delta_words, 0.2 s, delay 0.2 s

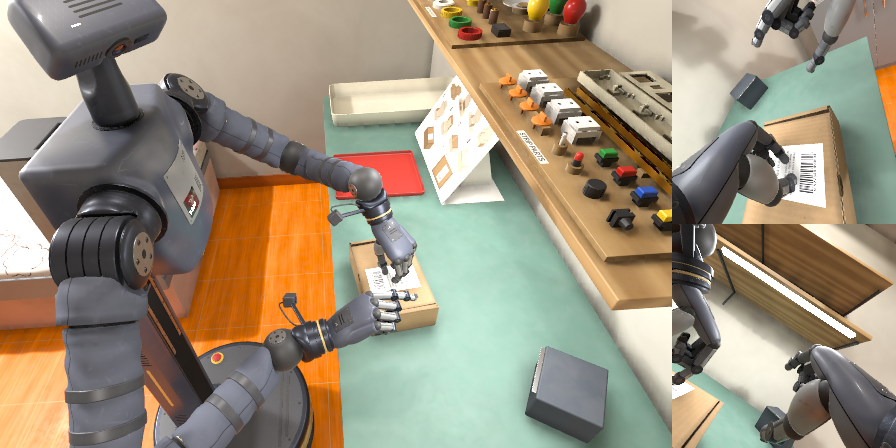R 88 655 455, 83 50 23, 48 -87 14, 57, tips 15 -3 125, 15 96 126, 6 43 75, -10 40 66, -22 39 59. L 94 731 616, 0 100 0, -62 0 79, 7, tips 15 -31 123, 16 -62 124, 6 -44 73, -10 -40 65, -21 -39 58. Base. Camera 1664, -3 68 74, 100 4 0

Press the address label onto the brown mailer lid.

R right 3 down 1 near 1 tipaway 0 close 1t500500500i500500500m500500499r500500500l500500499 L left 36 up 4 near 3 tipaway 0 open 3t500502501i500497501m500500501r500500501l500500501 B500500500
